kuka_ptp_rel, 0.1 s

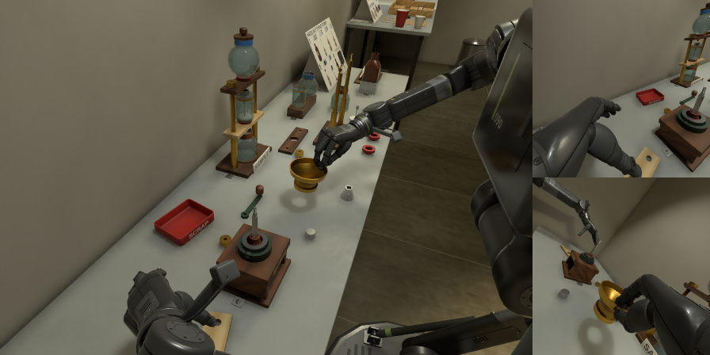R joints -24 66 -11 110 -19 20 65, 357 -268 124, 42 42 -81, 57 57 59, 0, tips 15 40 123, 23 50 125, 6 52 125, -10 43 56, -22 42 51. L joints 25 39 -13 83 84 -62 -14, 517 252 164, -5 -56 -83, -92 34 -17, 96, tips 15 12 123, 21 -106 124, 4 -106 125, -13 -107 122, -28 -104 102. Torso joints 329. Base. Camera 311 547 650, 20 -79 -58, -96 -26 2

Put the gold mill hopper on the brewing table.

R: PTP_REL {A1 0.51, A2 -1.49, A3 -0.48, A4 -3.16, A5 -0.21, A6 2.63, A7 -1.31}
